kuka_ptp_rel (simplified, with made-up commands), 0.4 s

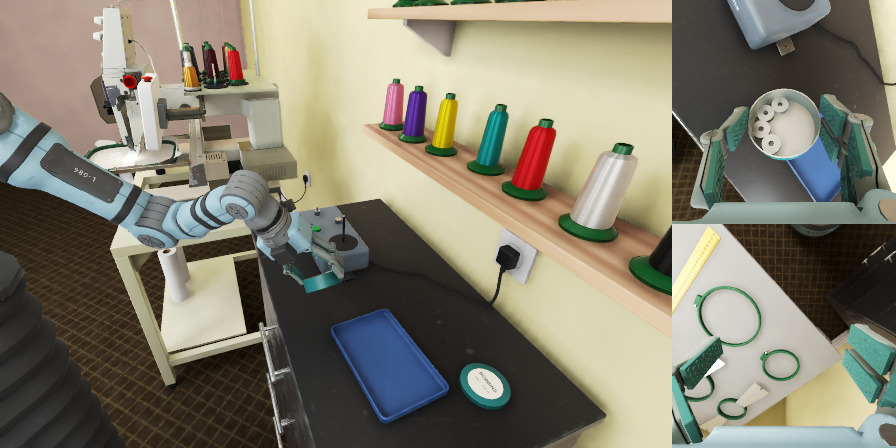R joints 70 0 45 0 -115 0, 553 -212 176, 0 0 -100, 0 100 0, 120. L joints 25 31 98 6 -101 -74, 465 453 98, 34 41 -85, 85 25 46, 74. Torso joints 487. Camera 705 -21 530, -34 79 -52, 92 40 1

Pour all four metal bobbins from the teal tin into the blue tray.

R: PTP_REL {A1 -0.03, A2 0.00, A3 0.09, A4 0.00, A5 -0.05, A6 0.00}
L: PTP_REL {A1 9.11, A2 -5.02, A3 -13.22, A4 -0.11, A5 5.05, A6 11.54}
L: GRIP(65.0)
